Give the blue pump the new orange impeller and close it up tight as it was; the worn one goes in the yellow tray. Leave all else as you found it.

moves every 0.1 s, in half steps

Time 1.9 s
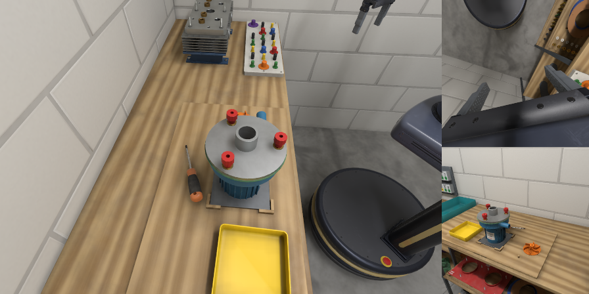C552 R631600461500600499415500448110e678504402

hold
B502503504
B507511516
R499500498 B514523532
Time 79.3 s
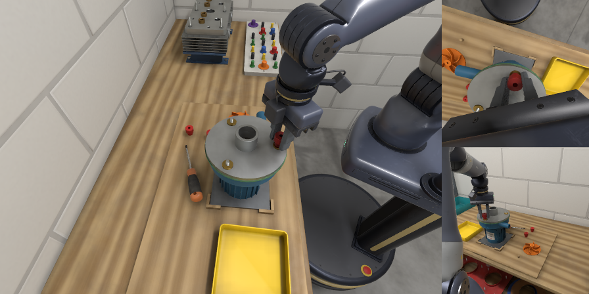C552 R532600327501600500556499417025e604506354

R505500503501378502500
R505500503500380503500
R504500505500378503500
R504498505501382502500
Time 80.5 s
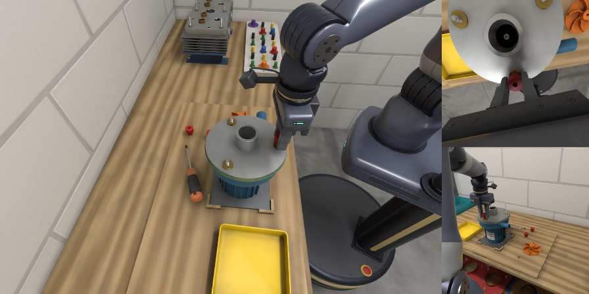C552 R532600327501600500493500600025e604506354

R501500502500474503500
hold
hold
R501500502498550501510
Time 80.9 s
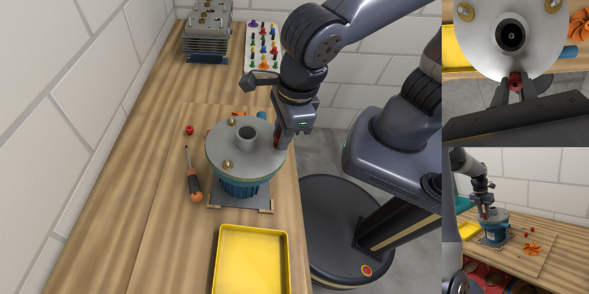C552 R532600327501600500492500600025e604506354

R501500502498600501500
R501498502498620501500
R501498502498620501500
R501498502500620500500
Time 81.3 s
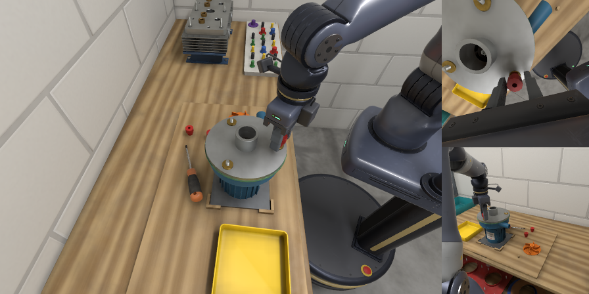C552 R532600327500600500572500569035e604506354

R501498502500622500500
R501498502500618500500
R501498502500622500500
R501500502500620500500
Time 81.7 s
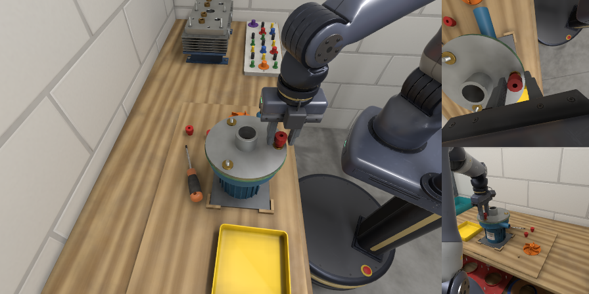C552 R532600327500600500599500486035e604506354

R501500502498620501500
R501498502498618501500
R501498502497620500500
R501500502499620498500
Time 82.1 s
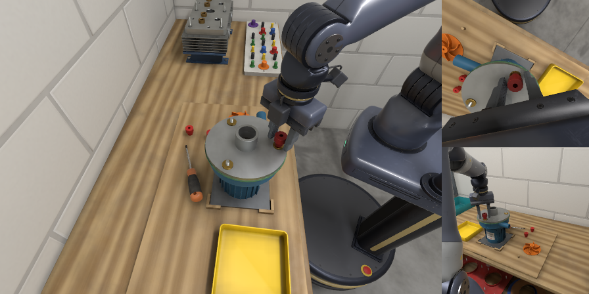C552 R532600327500600500551500414035e604506354

R501500502499622498500
R501498502500618500500
R503498503500620500500
R503498500498620501500
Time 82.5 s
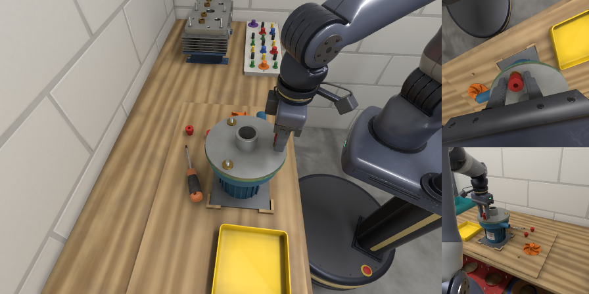C552 R532600327500600500476500403035e604506354

R503498500498620501500
R501498502498622501500
R501500502499620498500
R501500502499622498500
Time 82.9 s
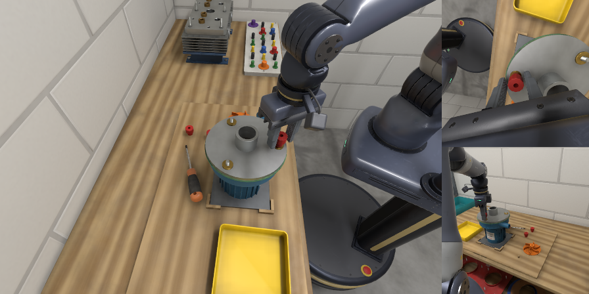C552 R532600327500600500405500469035e604506354

R501498502500620500500
R503498503498618501500
R501498502498604501465
R501500502500522500500
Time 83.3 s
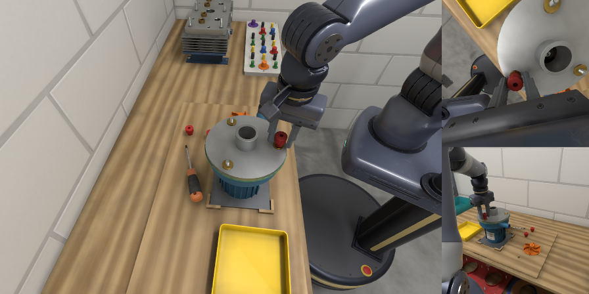C552 R532600327500600500410500543026e604506354

R501500502500432500500
R503500500500388500500
R503500500501380502500
R503500500501378502500
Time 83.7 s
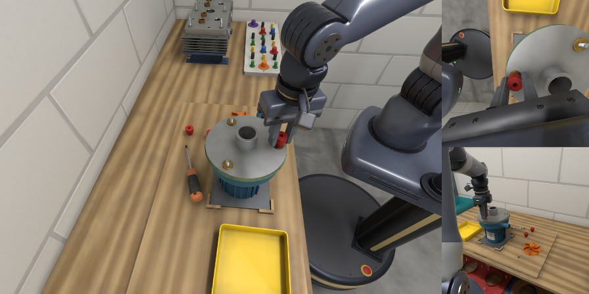C552 R532600327500600500406500465025e604506354

R503500500501376502500
R504500502501378502500
R504500502501380502500
R504500502501380502500
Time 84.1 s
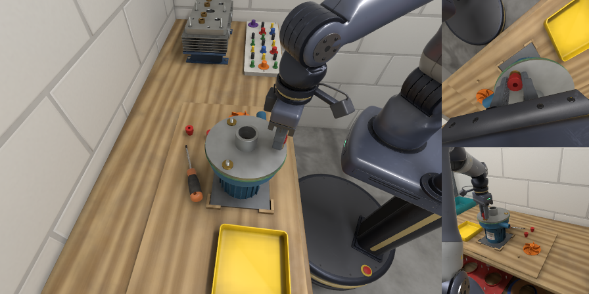C552 R532600327501600499469500405025e604506354

R504500502501380502500
R504500502501378502500
R504500502501378502500
R504500502501378502500
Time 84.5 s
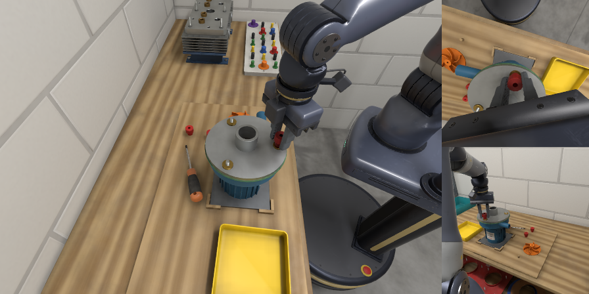C552 R532600327501600500555499416025e604506354

R504500502501380502500
R504500502500378503500
R503500503500380503500
R503500503500378503500
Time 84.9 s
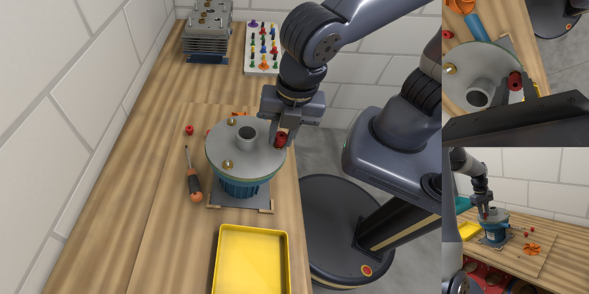C552 R532600327501600500600499491025e604506354

R503500503501380502500
R503500503500380503500
R503500503500378503500
R503500503500380503500
